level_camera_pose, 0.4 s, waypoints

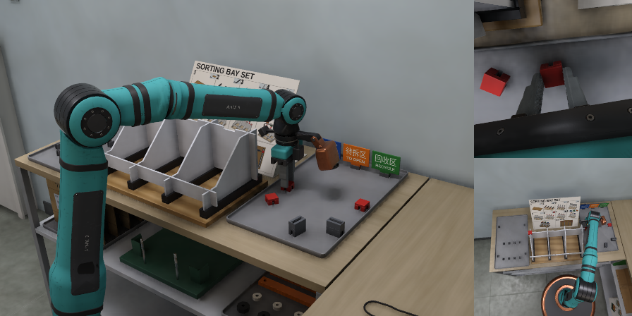R 105 793 1458, 0 100 0, 50 0 87, 29. Base. Camera 827, -2 44 90, 100 5 0
R526698614500600500550500587029 B500500500

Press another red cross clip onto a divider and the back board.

R526690614500600500550500587000
